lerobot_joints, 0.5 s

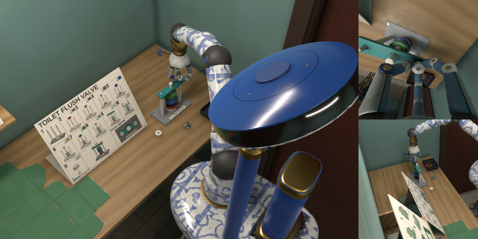R joints 50 50 21 69 -18 64 77, 516 -356 167, 0 0 -100, -25 -97 0, 22, tips 0 -18 146, 17 9 146, -17 10 145. Torso joints 581. Base. Camera -244 680 1472, 37 -50 -78, -80 -59 0
{"j1.pos": 49.9, "j2.pos": 50.2, "j3.pos": 21.3, "j4.pos": 69.3, "j5.pos": -18.2, "j6.pos": 63.9, "j7.pos": 77.1, "grip.pos": 15, "thumb_x.pos": 0.0, "thumb_y.pos": -17.7, "thumb_z.pos": 145.7, "index_x.pos": 16.9, "index_y.pos": 9.0, "index_z.pos": 145.8, "middle_x.pos": -16.7, "middle_y.pos": 10.1, "middle_z.pos": 145.5, "t1.pos": 581.4, "forward.pos": 0.0, "left.pos": 0.0, "turn_left.pos": 0.0}

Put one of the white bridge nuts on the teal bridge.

{"j1.pos": 42.4, "j2.pos": 48.4, "j3.pos": 7.8, "j4.pos": 70.0, "j5.pos": -6.6, "j6.pos": 61.9, "j7.pos": 132.6, "grip.pos": 5, "thumb_x.pos": 0.0, "thumb_y.pos": -10.9, "thumb_z.pos": 142.8, "index_x.pos": 7.1, "index_y.pos": 5.2, "index_z.pos": 142.0, "middle_x.pos": -10.8, "middle_y.pos": 2.9, "middle_z.pos": 142.6, "t1.pos": 581.6, "forward.pos": 0.0, "left.pos": 0.0, "turn_left.pos": 0.0}
